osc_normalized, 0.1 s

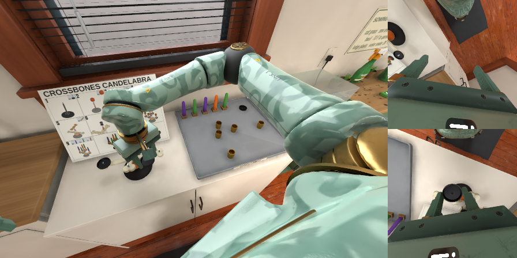R 436 -67 146, 0 1 -100, -22 98 1, 45. L 352 240 263, 0 0 -100, -45 89 0, 110. Base. Head -37 48. Camera 155 -47 551, 54 -40 -74, -60 -80 0

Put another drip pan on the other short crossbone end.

[-0.002, 0.091, 0.011, -0.004, 0.004, -0.009, 0.29, 0.000, 0.000, 0.000, 0.000, 0.000, 0.000, -1.00, 0.000, 0.000, 0.000, 0.000, 0.000]
